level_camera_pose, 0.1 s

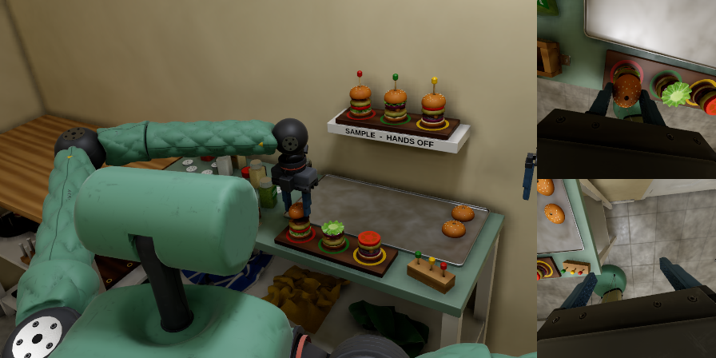R 503 581 825, 0 100 0, 89 0 -45, 110. L -12 719 1089, 0 100 0, 82 0 -57, 47. Camera 817, -6 49 87, 99 12 0
R626645456500600500589500455110 L497680522500600500582500443047

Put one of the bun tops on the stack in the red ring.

L497681522500600500582500443043
